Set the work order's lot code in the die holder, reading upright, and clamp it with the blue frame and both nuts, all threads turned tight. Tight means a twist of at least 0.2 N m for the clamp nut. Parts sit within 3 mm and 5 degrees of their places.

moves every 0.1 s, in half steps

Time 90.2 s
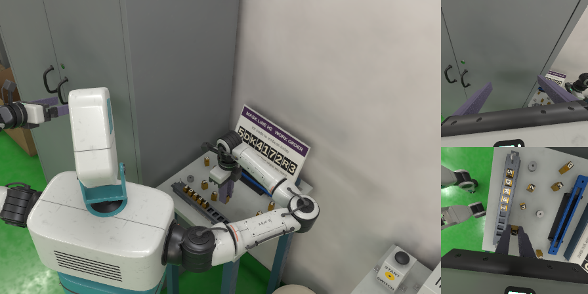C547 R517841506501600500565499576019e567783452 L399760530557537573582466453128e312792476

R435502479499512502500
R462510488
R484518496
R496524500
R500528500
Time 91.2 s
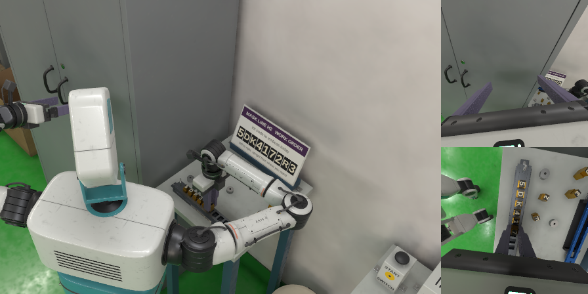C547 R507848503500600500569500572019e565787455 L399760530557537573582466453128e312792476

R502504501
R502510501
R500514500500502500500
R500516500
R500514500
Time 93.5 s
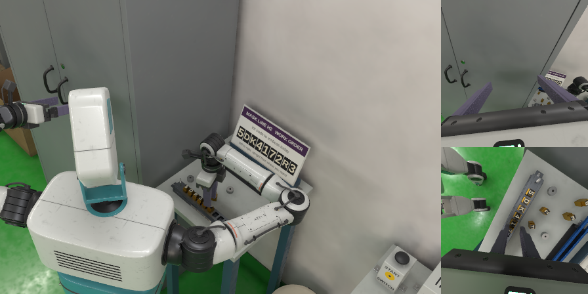C547 R506845508500600500533500594030e563786459 L399760530557537573582466453128e312792476

R493500534500406500500e485490522
R493500536500404500500
R493502536502404501500
R493502536502402501500
R493500536500402500500
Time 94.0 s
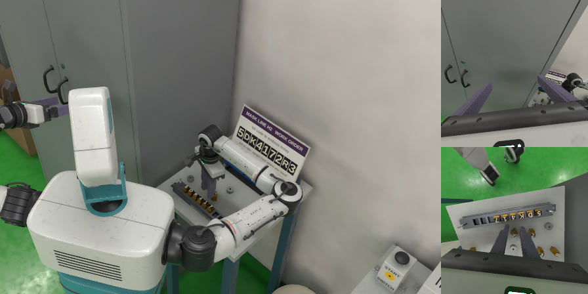C547 R505845518500600500444500583030e559785465 L399760530557537573582466453128e312793476

R493498536500402500500
R493500534500402500500
R493500534500404500500
R493500536502404501500
R493500536502404501500
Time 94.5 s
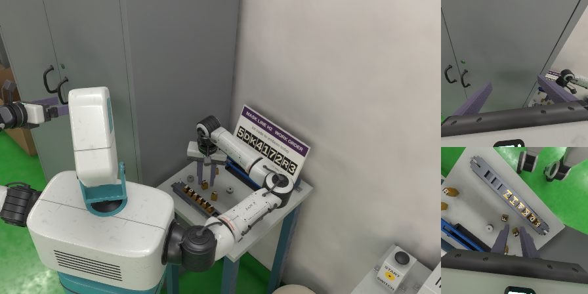C547 R503845527500600500401500515030e553784471 L399760530557537573582466453128e312792476

R494500532500410500500
R494502528500422500500
R495504519502444501500
R498508510503470499500
R500510504501488498500
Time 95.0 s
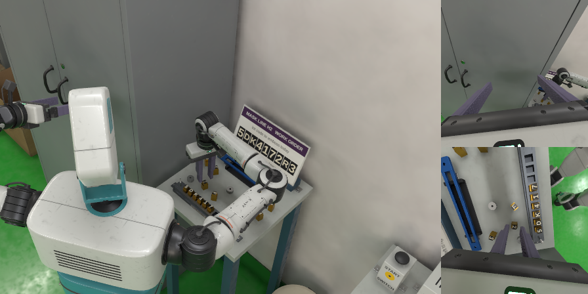C547 R502847533500600500411500454030e549783475 L399760530557537573582466453128e312792476

R499508502500496500500
R500506500
hold
hold
hold
R500506500
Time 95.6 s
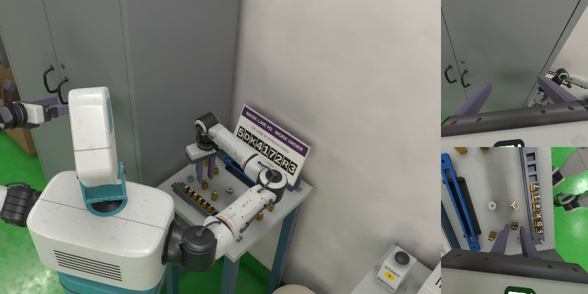C547 R502848533500600500412500453030e549784475 L399760530557537573582466453128e312793476

R500516500
R501528498
R501534498
R501530498
R501520498500502500500
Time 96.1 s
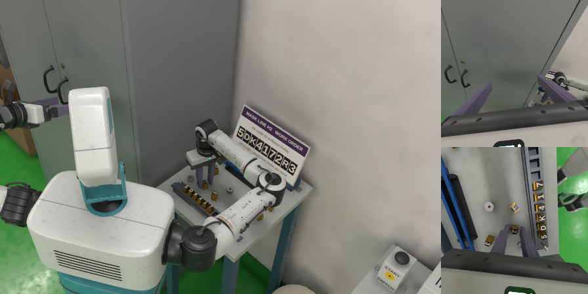C547 R502855533500600500411500454030e549787475 L399760530557537573582466453128e312793476

R500510500
hold
hold
R500500500500500500470
hold
hold
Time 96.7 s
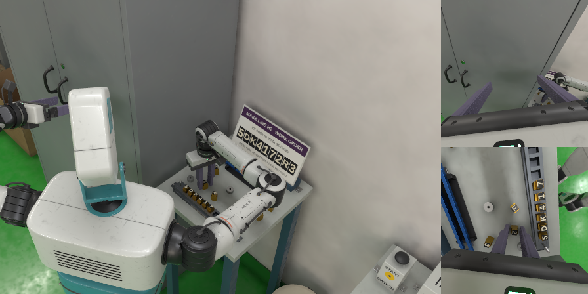C547 R502856533500600500411500454020e549788474 L399760530557537573582466453128e312793476

hold
hold
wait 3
R500486500
R500468500
R500444500
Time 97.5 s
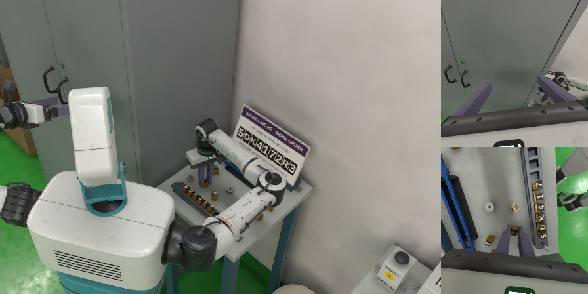C547 R502853533500600500411500454019e549786475 L399760530557537573582466453128e312793476

R499432497
R501444496500508500500
R503468493500520500500
R505488482500542500500
R508496473500564500500
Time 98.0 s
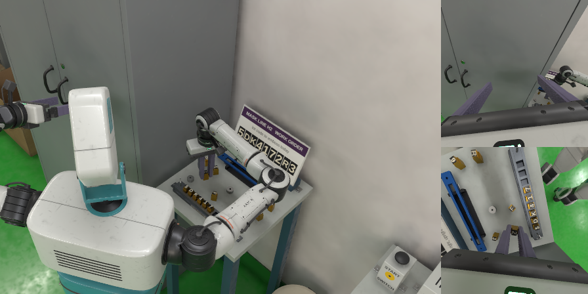C547 R503841531500600500405500470019e551781474 L399760530557537573582466453128e312793476

R510500468500580500500
R512500464500590500500
R511500461500594500500
R511500461499594502500e525498473
R512500462497594501500
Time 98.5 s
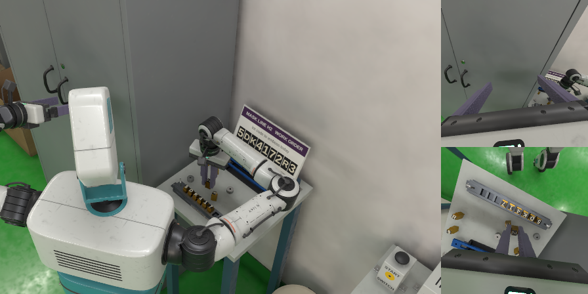C547 R505841521500600501414500551019e557782467 L399760530557537573582466453128e312793476

R512500462497594501500
R511500461500594500500
R511500461500594500500
R512500462500594500500
R512500462498594499500
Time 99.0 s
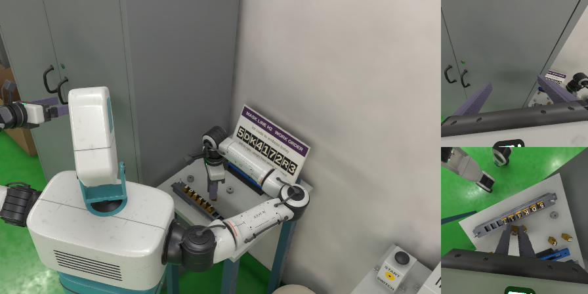C547 R508841510500600501487500599019e563783459 L399760530557537573582466453128e312793476

R511500461498594499500
R510498463500592500500e520496469
R510498468500582500500e516494474
R508502473500566500500e512498479
R505510482500544500500e508502486
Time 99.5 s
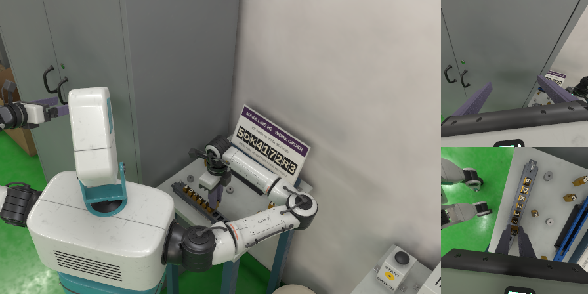C547 R511841501500600500557500582019e567782452 L399760530557537573582466453128e312793476

R504518491500522500500
R501524496499508502500
R500526500
R500520500500500500500
R500512500
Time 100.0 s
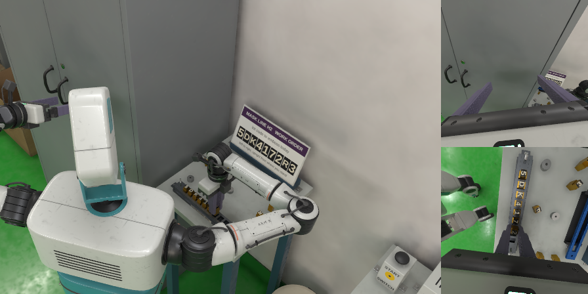C547 R512847499500600500569500572019e568785450 L399760530557537573582466453128e312793476

hold
hold
hold
R500504500
R500510500
R500516500
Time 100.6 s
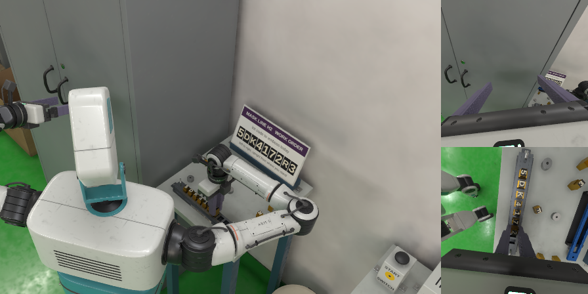C547 R512848499500600500569500572019e568785450 L399760530557537573582466453128e312793476

R500518500
R498514499
R499510502
R499506502
hold
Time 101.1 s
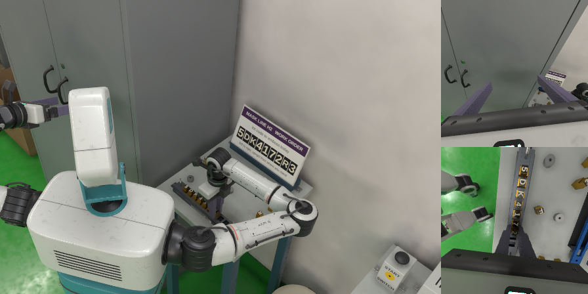C547 R512852499500600500569500572019e568787450 L399760530557537573582466453128e312793476

hold
R498500499500500500511
hold
hold
hold
hold
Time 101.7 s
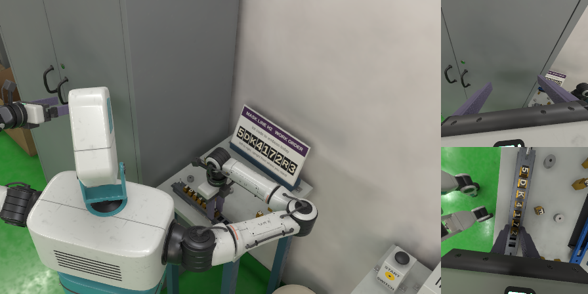C547 R511852499500600500569500572030e568787450 L399760530557537573582466453128e312793476

hold
R502492501
R502476501
R502468501500502500500
R504470500500508500500
R511480500500526500500
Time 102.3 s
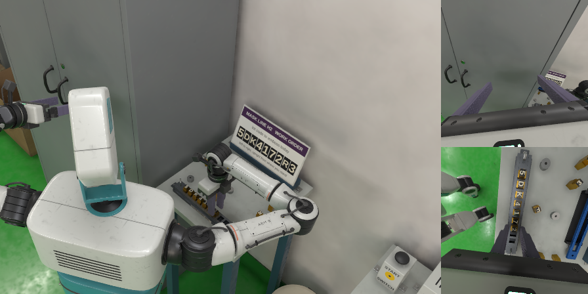C547 R512847499500600500570500571030e568785450 L399760530557537573582466453128e312793476

R520490503500552500500
R531498503500574500500
R538500502500588500500
R540500502500594500500
R540500502498598499500e511492476
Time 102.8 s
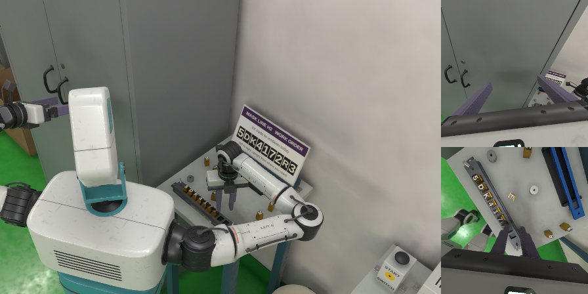C547 R520845500500600500600500507030e571784444 L399760530557537573582466453128e312793476

R540502502498600499500
R539500504501598498500
R539500504501598498500
R540500502500598500500
R540500502500598500500
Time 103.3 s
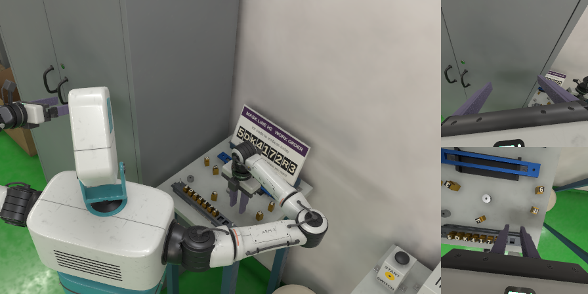C547 R531845501500600500564500423030e573783438 L399760530557537573582466453128e312793476

R542500503500600500500
R542500503501600498500
R539500504501598498500e506490483
R539500504500598500500
R540498502500598500500
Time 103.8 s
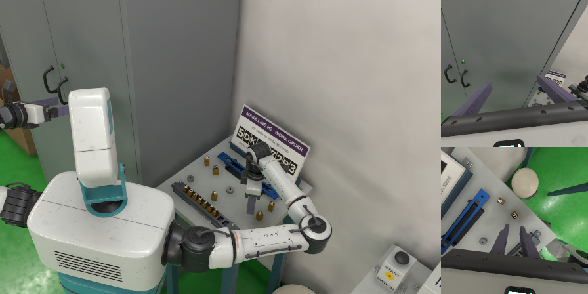C547 R541845501500600500484500401030e574782433 L399760530557537573582466453128e312792476

R538500502500590500500
R533502502500580500500
R523504502500558500500
R513508501498532499500
R506510500498514499500
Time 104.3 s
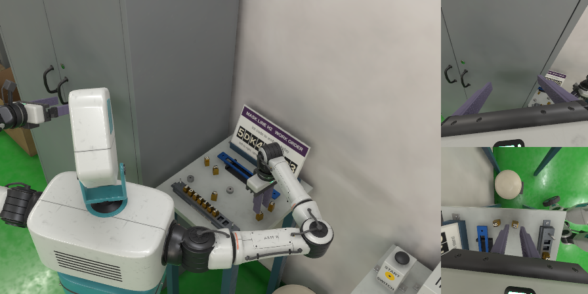C547 R550846502500600500423500436030e575783431 L399760530557537573582466453128e312792476

R502510501
hold
R498502499
hold
hold
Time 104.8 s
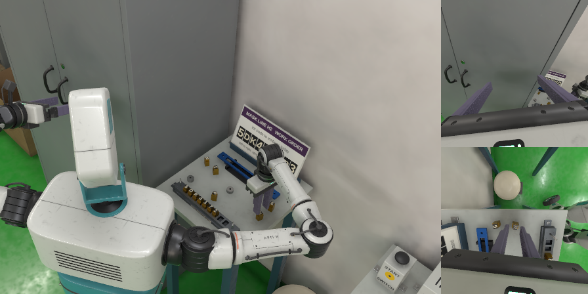C547 R550848502500600499421500439030e575783431 L399760530557537573582466453128e312792476

hold
R499506497
R498512495
R498526495
R501536498
R502532501
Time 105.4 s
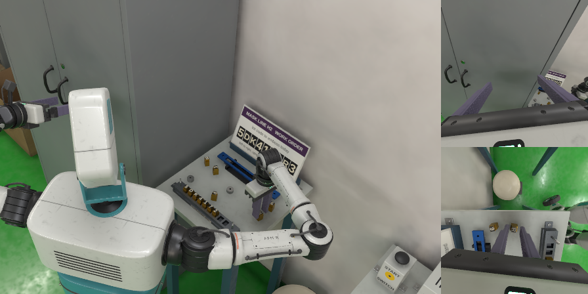C547 R550853501500600499421499439030e575784430 L399760530557537573582466453128e312792476

R500522500503500499500
R498512499
R500504500
hold
R500500500500500500470
hold
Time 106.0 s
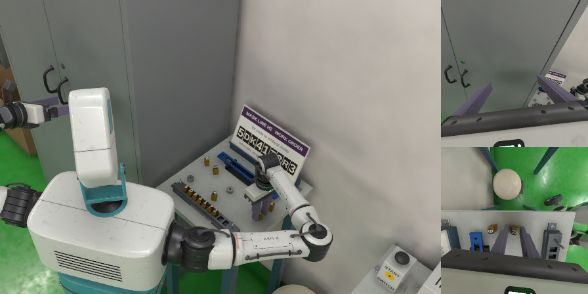C547 R550856501500600500421501439030e575785430 L399760530557537573582466453128e312792476

R500500500
hold
hold
hold
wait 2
R500484500
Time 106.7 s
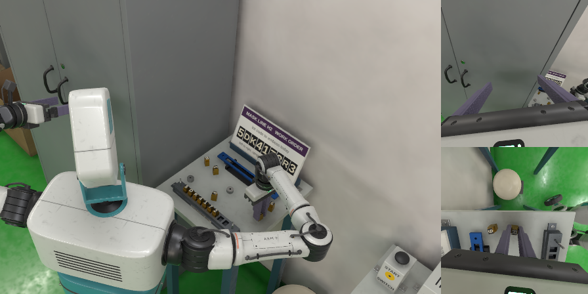C547 R550856501500600500421501439019e575785430 L399760530557537573582466453128e312792476

R500466500
R500444500
R500430500
R496446499497490501500
R490470498497476501500
